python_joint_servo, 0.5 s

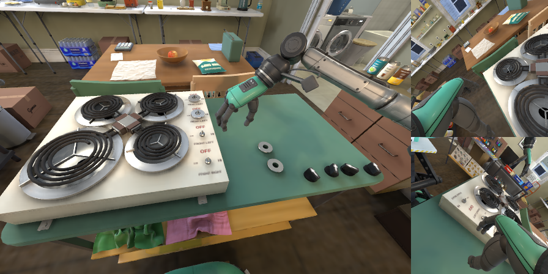R joints 88 58 -65 99 113 -80 -55, 507 -174 896, 2 -1 -100, -7 100 -1, 59, tips 15 10 125, 24 84 125, 6 84 125, -10 40 66, -22 39 60. L joints 89 82 -47 109 81 -84 25, 517 380 1024, 0 0 -100, -100 0 0, 96, tips 15 12 123, 21 -106 124, 4 -106 125, -13 -107 122, -28 -104 102. Torso joints 155. Base. Head -10 33. Camera 193 -15 1193, 67 -14 -73, -17 -98 4
right.servo_j([1.540, 1.005, -1.138, 1.722, 1.964, -1.399, -0.968])
right.gripper.move(0.059)
right.move_thumb(0.015, 0.010, 0.125)
right.move_index(0.024, 0.084, 0.125)
right.move_middle(0.006, 0.084, 0.125)
right.move_ring(-0.010, 0.040, 0.066)
right.move_little(-0.022, 0.039, 0.060)
left.servo_j([1.556, 1.433, -0.823, 1.909, 1.420, -1.466, 0.440])
left.gripper.move(0.096)
left.move_thumb(0.015, 0.012, 0.123)
left.move_index(0.021, -0.106, 0.124)
left.move_middle(0.004, -0.106, 0.125)
left.move_ring(-0.013, -0.107, 0.122)
left.move_little(-0.028, -0.104, 0.102)
torso.move(0.155)
base.move(0.000, 0.000, 0.000)
head.move(-0.174, 0.576)

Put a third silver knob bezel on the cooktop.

right.servo_j([1.372, 1.343, -1.090, 1.910, 2.099, -1.436, -1.260])
right.move_middle(0.006, 0.083, 0.125)
right.move_little(-0.021, 0.039, 0.060)
